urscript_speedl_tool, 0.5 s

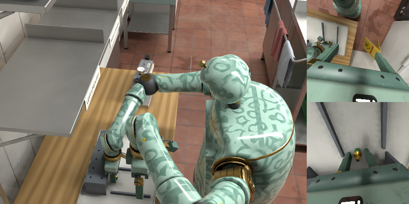R -141 1198 904, -1 100 0, -12 0 -99, 40. L -18 869 646, 0 100 -1, -11 -1 -99, 110. Base. Camera 1221, 1 66 75, 100 -2 0

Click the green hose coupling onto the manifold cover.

speedl(in_tool([0.000, 0.000, -0.015, 0.00, 0.00, 0.00]), a=5) # right
rq_move(234) # right
speedl(in_tool([0.000, 0.000, 0.000, 0.00, 0.00, 0.00]), a=5) # left
rq_move(0) # left
set_base([0.000, 0.000, 0.000])
